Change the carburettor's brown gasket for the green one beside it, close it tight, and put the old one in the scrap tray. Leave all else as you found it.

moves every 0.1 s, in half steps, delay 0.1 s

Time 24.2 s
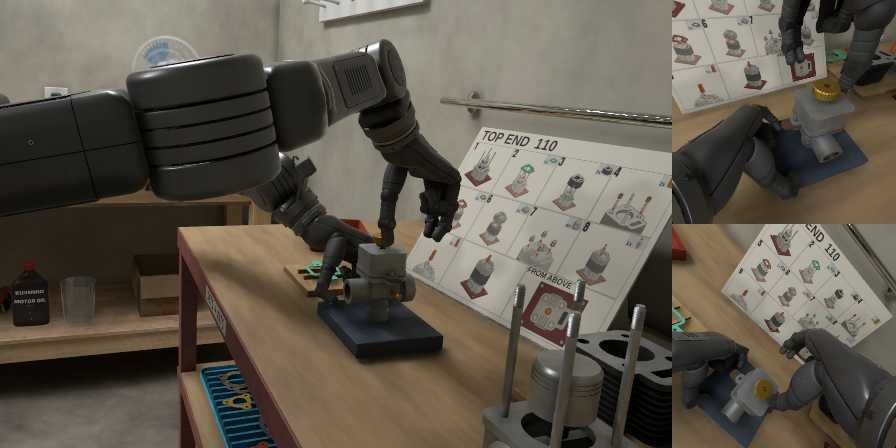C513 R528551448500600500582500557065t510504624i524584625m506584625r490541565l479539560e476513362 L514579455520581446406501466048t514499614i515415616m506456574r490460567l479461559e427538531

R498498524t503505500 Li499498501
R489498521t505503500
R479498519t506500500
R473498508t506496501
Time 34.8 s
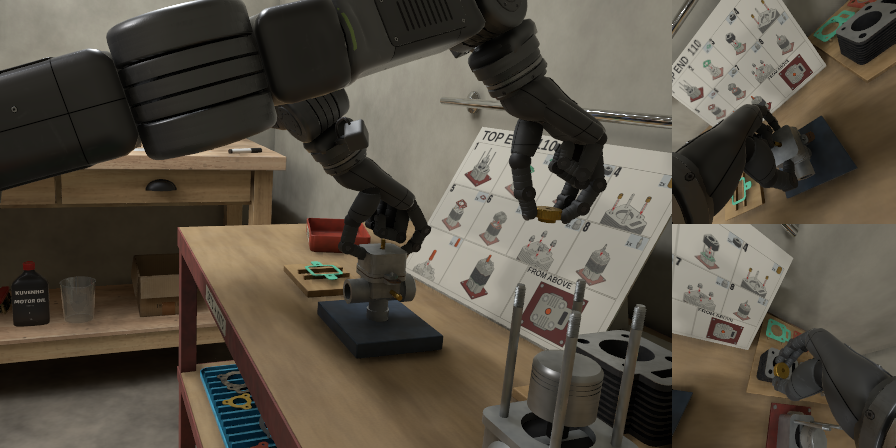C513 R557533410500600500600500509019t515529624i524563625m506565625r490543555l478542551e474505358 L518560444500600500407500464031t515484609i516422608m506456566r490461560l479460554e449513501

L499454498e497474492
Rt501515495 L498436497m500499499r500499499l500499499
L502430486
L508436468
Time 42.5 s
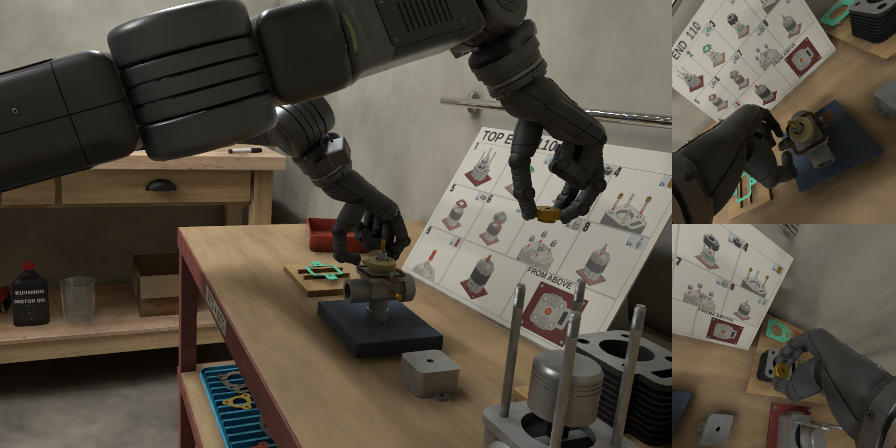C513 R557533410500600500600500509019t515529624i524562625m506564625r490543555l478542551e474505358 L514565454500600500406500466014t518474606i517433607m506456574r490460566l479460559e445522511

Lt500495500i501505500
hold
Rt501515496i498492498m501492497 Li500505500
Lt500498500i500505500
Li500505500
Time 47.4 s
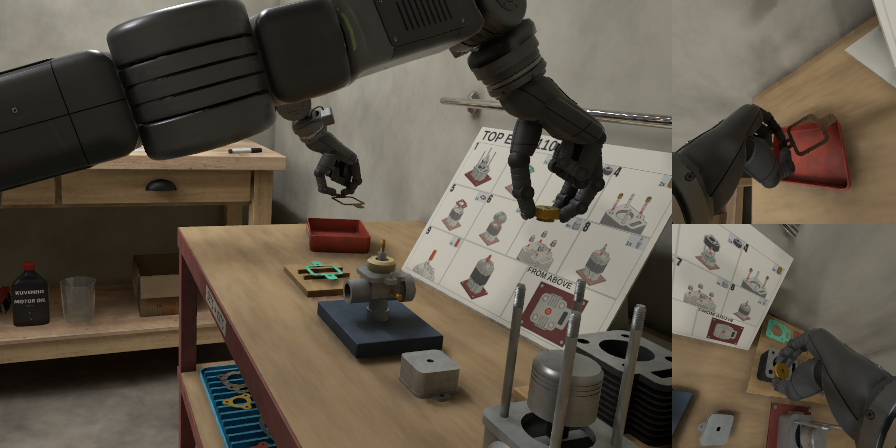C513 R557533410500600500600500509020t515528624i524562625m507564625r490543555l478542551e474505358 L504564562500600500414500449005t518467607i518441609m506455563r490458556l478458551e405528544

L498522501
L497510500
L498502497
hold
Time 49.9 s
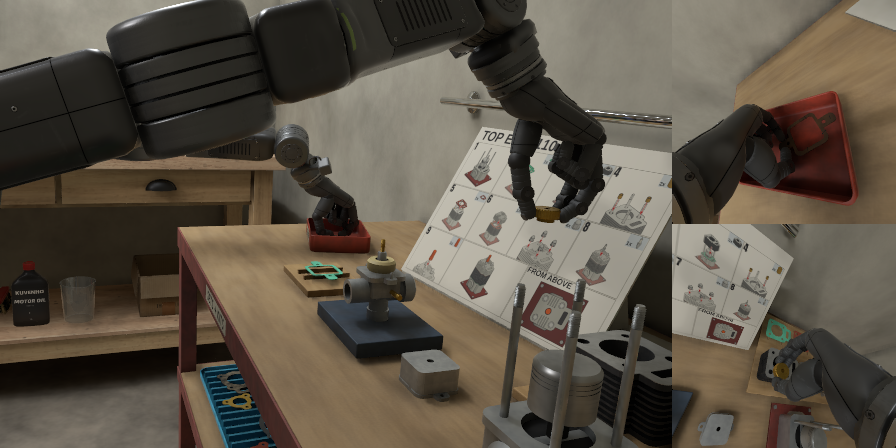C513 R557533410500600500600500509020t515528624i524562625m507564625r490543555l478542551e474505358 L504585565500600500414500449005t518467606i518440608m506455563r490457556l478458551e404534544

Lt500506501i499493499m500501504r500500503l500501503
Lt499505500i499493499m500502507r500501504
Lm500502507r500503504l501502506
Lm500500506r500501505l500501503
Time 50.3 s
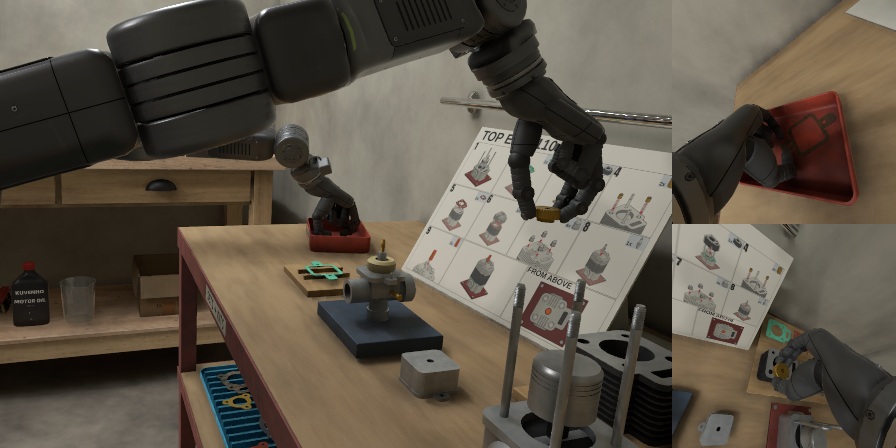C513 R557533410500600500600500509020t515528624i524562625m507564625r490543555l478542551e474505358 L504585565500600500414500449013t518473607i517434608m506456567r490459559l478459553e404534544

Lm500499504r500500504
Lm500499503r500499503l500500502
Ri499494498m498492496 Lr500500502
Lr500500502
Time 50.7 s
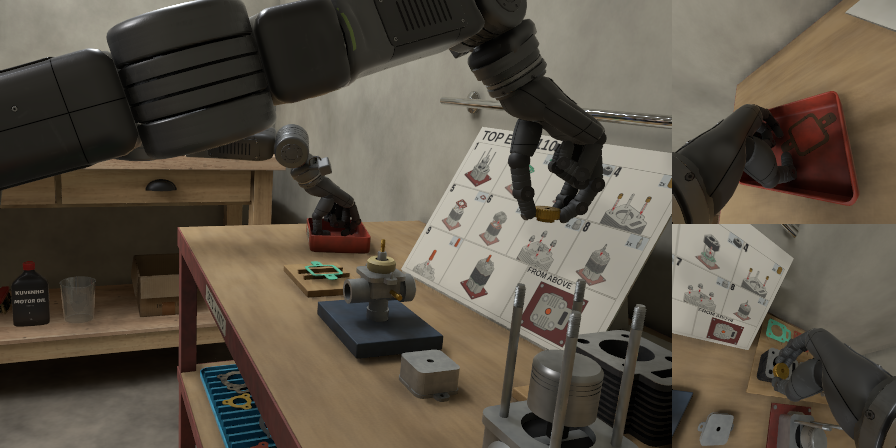C513 R557533410500600500600500509020t515528624i524562625m507564625r490543555l478542551e474505358 L504585565500600500414500449015t517474606i517433608m506456573r490460564l478460556e404534544

Ll500500502
hold
L498492497
Rm500494498 L498472497l501500501
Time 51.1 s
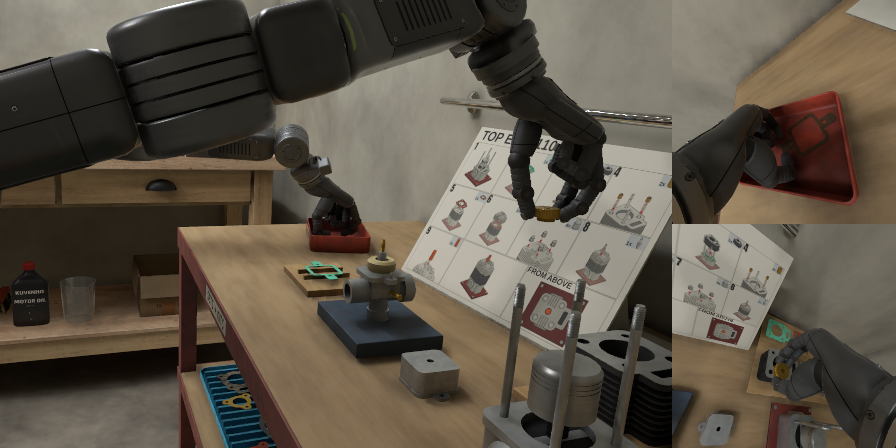C513 R557533410500600500600500509019t516528624i524562625m505563624r490543555l478542551e474505358 L504585565500600500414500449015t517474606i517432608m506456574r490460566l478461559e404534544

L499448496
L498432491
L497428480t500503500i500497500
L494442446500504500500t499508501i499491500
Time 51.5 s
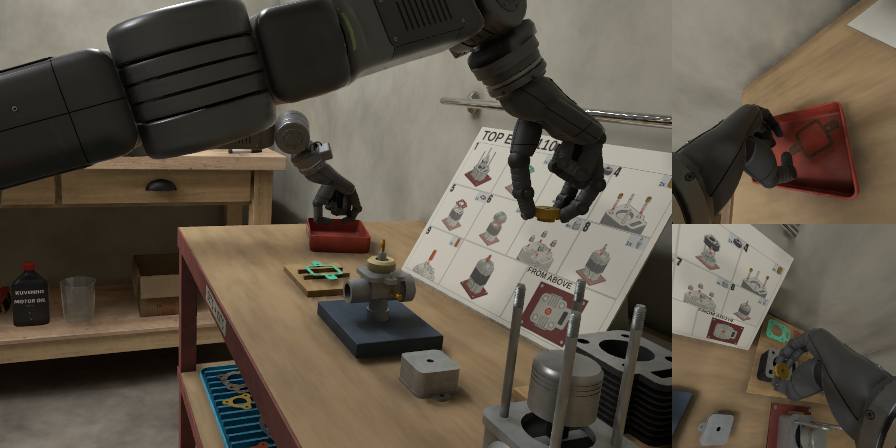C513 R557533410500600500600500509019t516529624i524563625m505564624r490543555l478542551e474505358 L504576565500600500414500448015t517474606i517432608m506456574r490460566l479461560e404532544

L493464412500506500500t498513505i498487505
L491478391501508502500t498512508i498487508e496488501
L490482389500508500500t499508506
Rt500515496i499493498 L490486386498508501500i500497503
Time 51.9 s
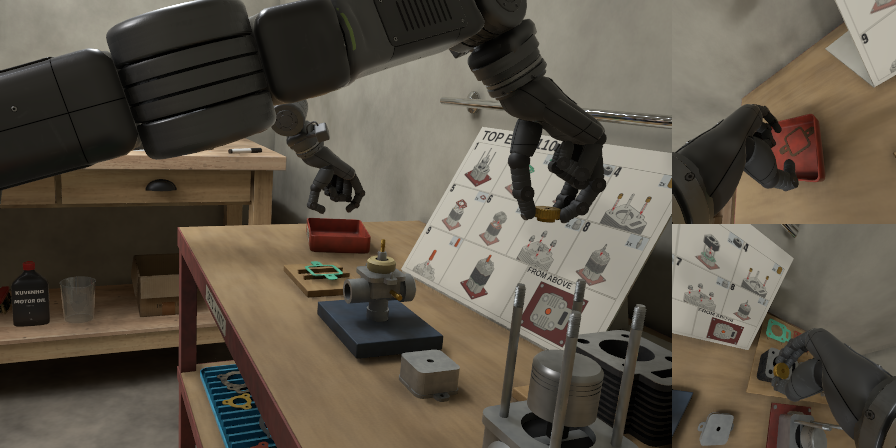C513 R557533410500600500600500509019t516529624i524563625m505564624r490543555l478542551e474505358 L503567549500600501412500452034t515486611i515419613m506456574r490460566l479461560e403529544

L490488386498508501500t499501501
L490486386500510500500t500501501
L489486387500510500500e527490489
L490486389498508501500
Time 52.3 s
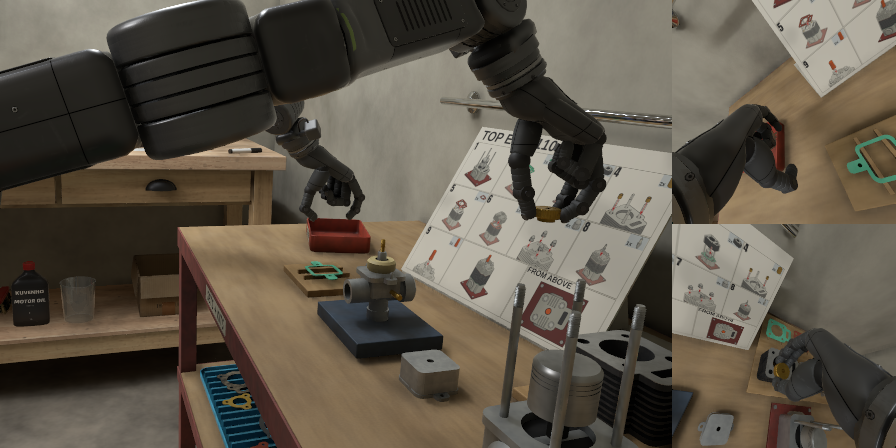C513 R557533410500600500600500509019t515529624i524562625m505564624r490543555l478542551e474505358 L501565525500600500410500457039t514490615i515416616m506456574r490460566l479461560e405528543

L491486393498508501500
L492492408
L492500425500506500500
L495510448
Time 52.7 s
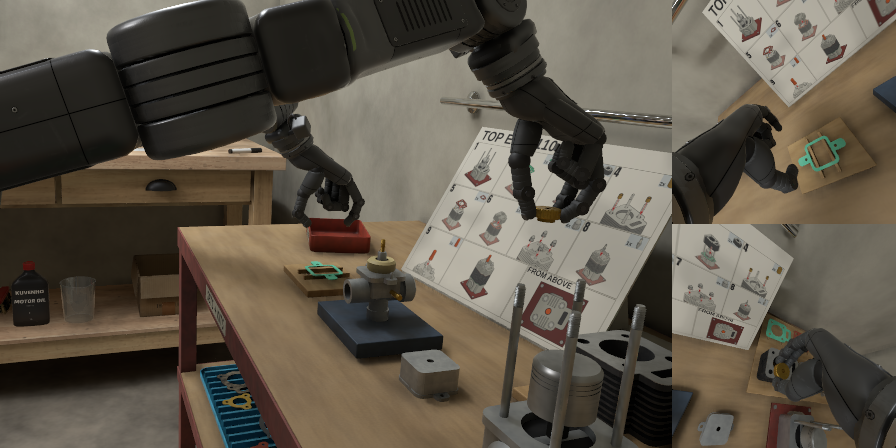C513 R557533410500600500600500509019t515529624i524562625m505564624r490543555l478542551e474505358 L500563503500600500407500462040t515491615i515416616m506456574r490460566l479461560e413526540

L496520465
L496528478500502500500e509504495
L497528487
L499518496
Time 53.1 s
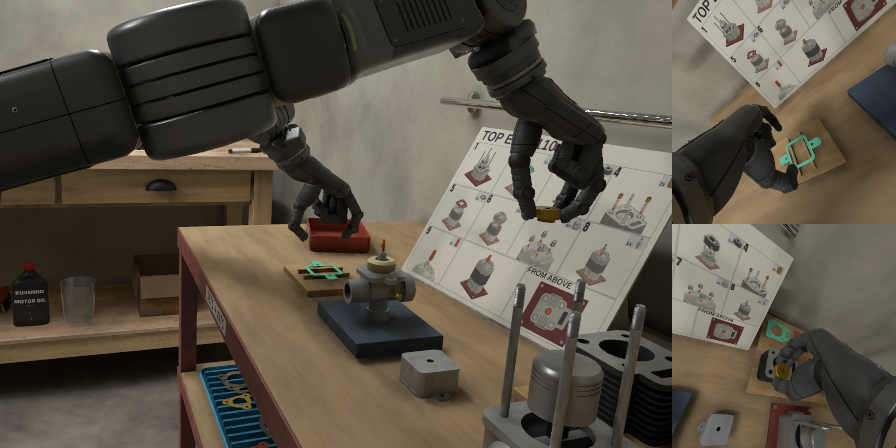C513 R557533410500600500600500509019t515529624i524562625m505564624r490543555l478542551e474505358 L499567495500600500407500464040t515491615i515416616m506456574r490460566l479461560e416527539

L499508498
L497502500
hold
hold
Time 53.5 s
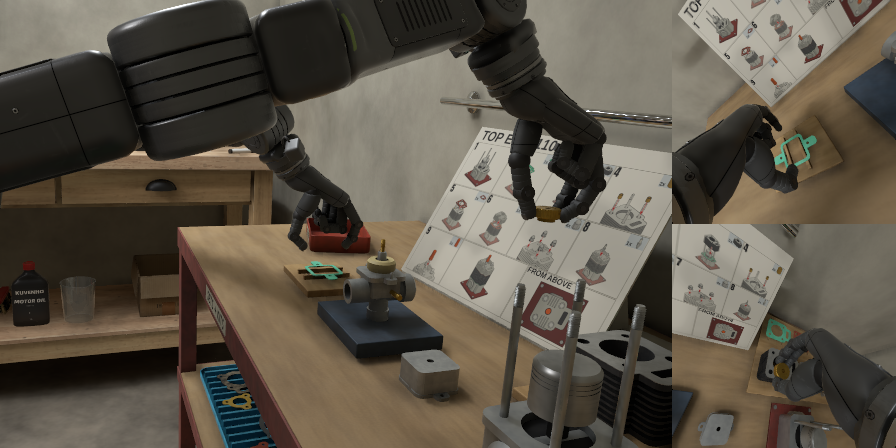C513 R557533410500600500600500509019t515529624i524562625m505564624r490543555l478542551e474505358 L499570494500600500406500465040t515491615i515416616m506456574r490460566l479461560e416528539

L499498498
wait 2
L498516501
L499534506
L501540507
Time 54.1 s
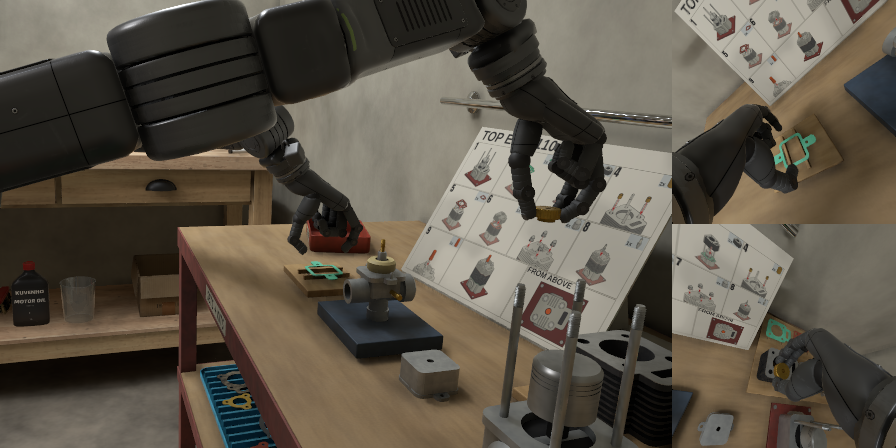C513 R557533410500600500600500509019t515529624i524562625m505564624r490543555l478542551e474505358 L499573495500600500406500465040t515491615i515416616m506456574r490460566l479461560e416529539

L501534504500502500500
L498530501
L497526500
L499514498
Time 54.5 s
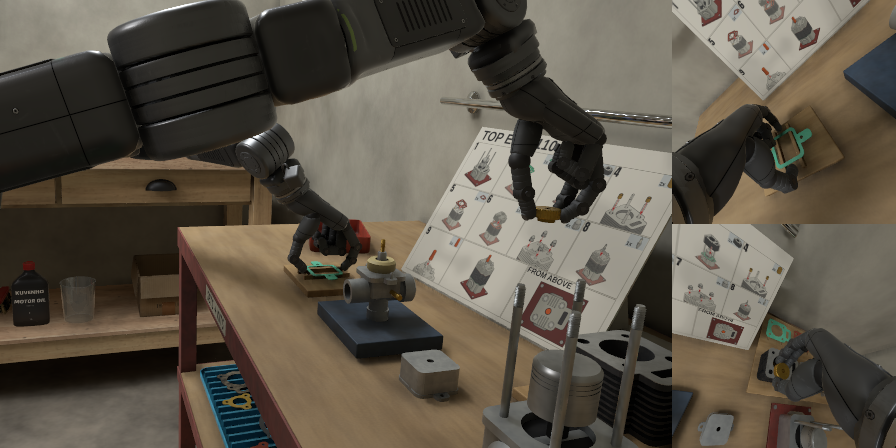C513 R557533410500600500600500509019t515529624i524562625m505564624r490543555l478542551e474505358 L499581496499600500406500465040t515491615i515416616m506456574r490460566l479461560e415532539

hold
Lt500499500
Lt500497496i500503496
Lt501494493i501505493
Lt501495493i501505493
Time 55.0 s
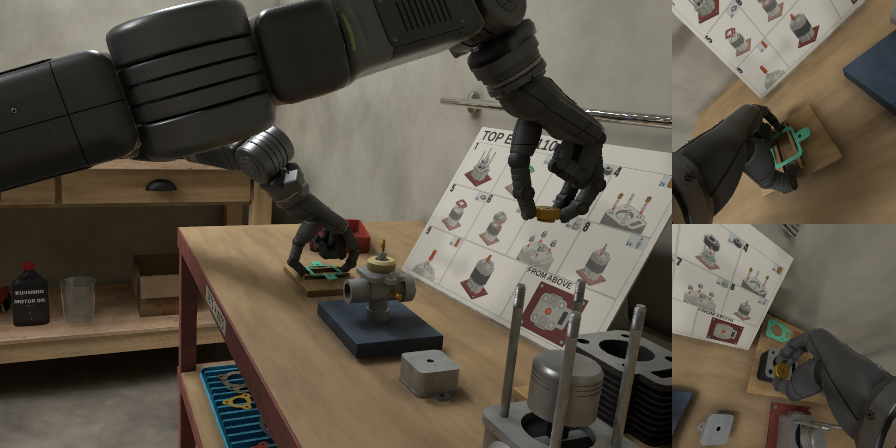C513 R557533410500600500600500509019t515529624i524562625m505564624r490543555l478542551e474505358 L499582496500600500406500465038t515490614i515417615m506456574r490460566l479461560e415533539

Lt501496496i501504496
Lt500499502i500502501l500500499
Lt499499503i499503502m500500497r500500497l500500497
Li500503502
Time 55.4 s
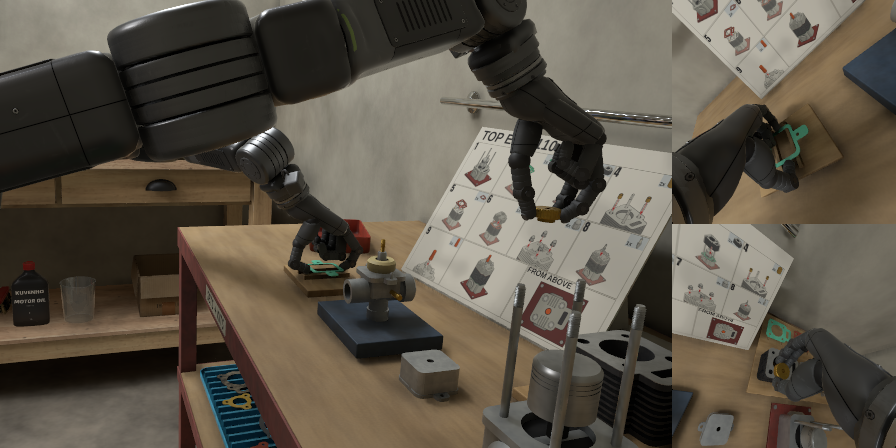C513 R557533410500600500600500509019t515529624i524562625m505564624r490543555l478542551e474505358 L499582496500600500406500465033t516486608i516420609m506456574r490460566l479461560e415533539

Lt500496498i501505497m500500497r500500497l500500497
Li501504497m500500497r500500497l500500498
Lm500500497l500500498
Lm500500497r500499498l500499498
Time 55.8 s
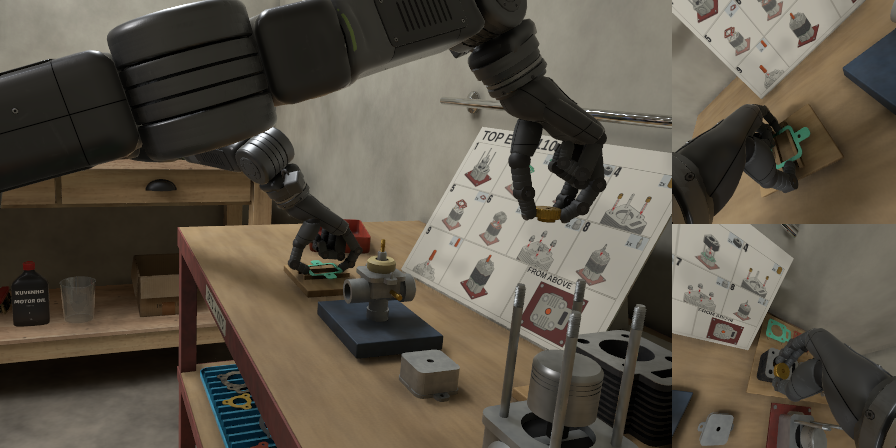C513 R557533410500600500600500509019t515529624i524562625m505564624r490543555l478542551e474505358 L499582496500600500406500465032t515486609i516422609m506456570r490460562l479461556e415533539

Lr500499498
L499490498
L499478498
L499460498m500500499r499499499l500500499
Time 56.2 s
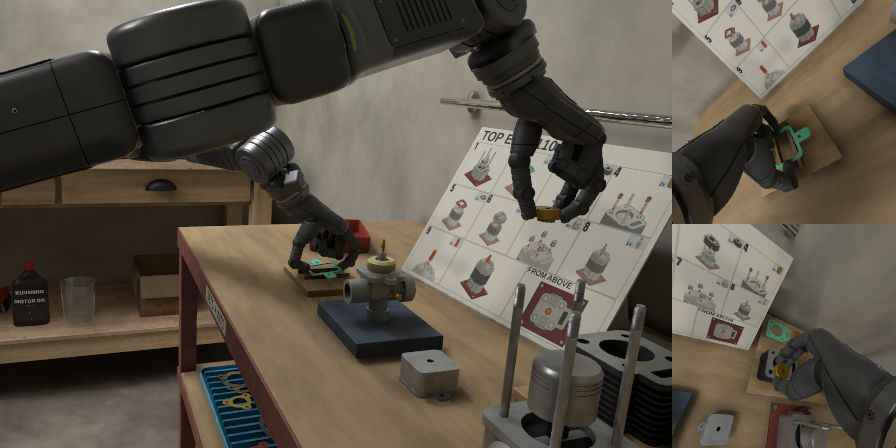C513 R557533410500600500600500509019t515529624i524562625m505564624r490543555l478542551e474505358 L499582496499600500406499465031t515485608i516422608m506456567r490459560l478460554e415533539

L499444496
L504430482e517468489
L510426464
L519430442
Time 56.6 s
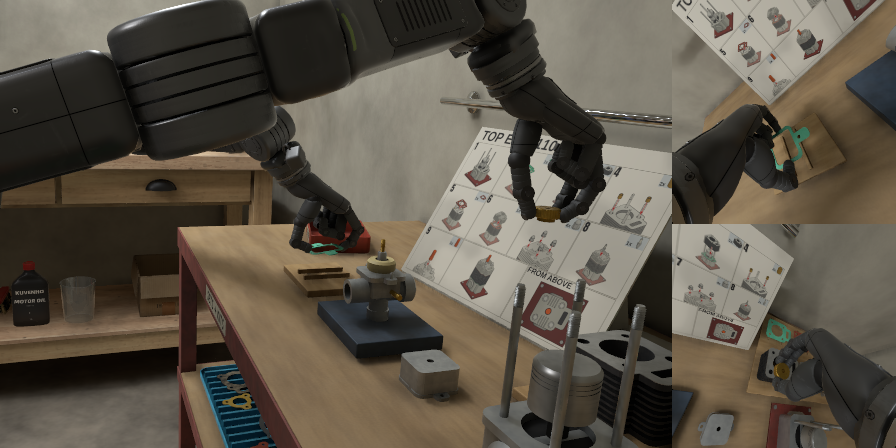C513 R557533410500600500600500509019t515529624i524562625m505564624r490543555l478542551e474505358 L500571495500600500406500465031t515485608i516423608m506456566r490458559l478460553e416529539

L525440428
L527444421
L526446419e560466446
L525450418
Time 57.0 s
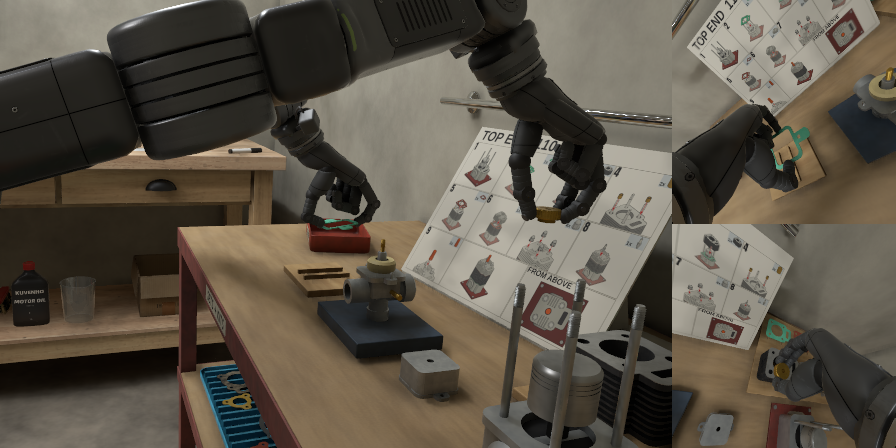C513 R558533410500600500600500509019t515529624i524562625m505564624r490543555l478542551e474505358 L505558481500600500406500465031t515485608i516423608m506456566r490458559l478460553e428523530

L528454415
L530464411
L530472405
L529482414e545482427
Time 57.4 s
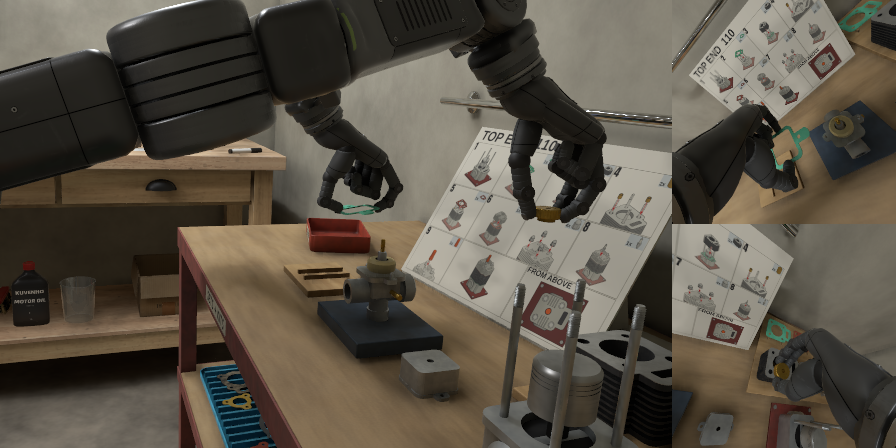C513 R557533410500600500600500509019t515529624i524562625m505564624r490543555l478542551e474505358 L511549463499600500406500465031t515485608i516423608m506456566r490458559l478460553e440516516

L524490426e537486433
L515500448e524496453
Rt501515496i499492497m501493497 L510506464499500498500e519502465
L507512477
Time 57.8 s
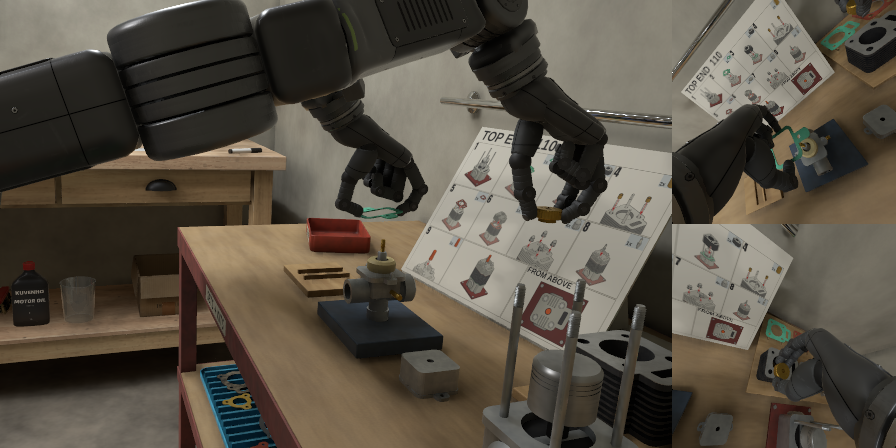C513 R558533410500600500600500509019t515529624i524562625m505564624r490543555l478542551e474505358 L517547448499600500406500465031t515485608i516423608m506456566r490458559l478460553e448513503

L502514486
L499512493
L499506498
L498502501
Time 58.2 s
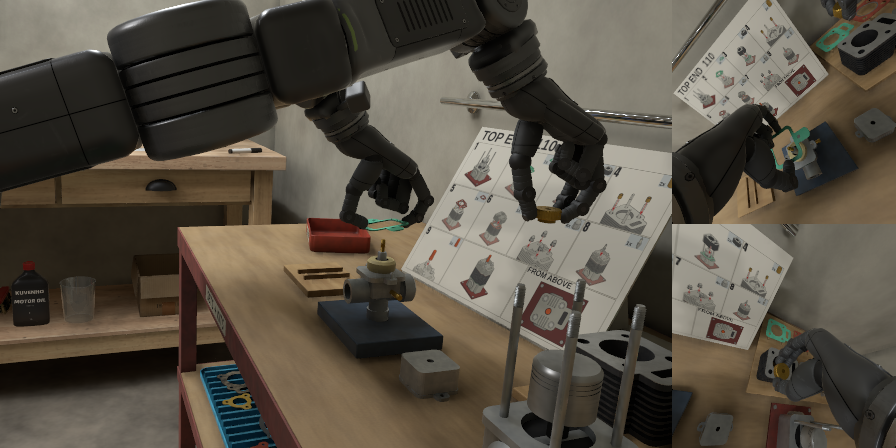C513 R558533410500600500600500509019t514528624i524561625m507564624r490543555l478542551e474505358 L518550444500600500406500465031t515485608i516423608m506456566r490458559l478460553e450515500

hold
hold
hold
hold
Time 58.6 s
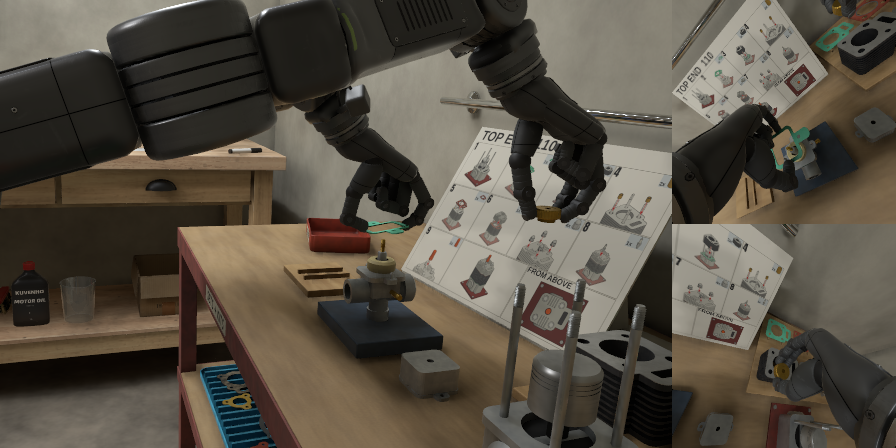C513 R558533410500600500600500509019t514528624i524561625m507564624r490543555l478542551e474505358 L518551444500600500406500465031t515485608i516423608m506456566r490458559l478460553e450515500

hold
Rt503516496m499494498 L497498502
hold
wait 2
L500504500502498506500
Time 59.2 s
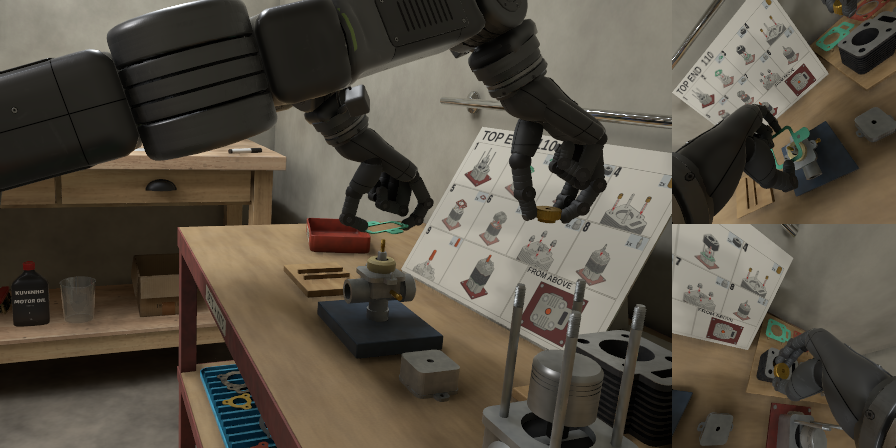C513 R558533410500600500600500509019t514529624i524562625m506564625r490543555l478542551e474505358 L518551444500600500406500465031t515485608i516423608m506456566r490458559l478460553e450515501

L501512502503498513500
L502524503503498518500
L501534504503498518500
L500542503503498510500
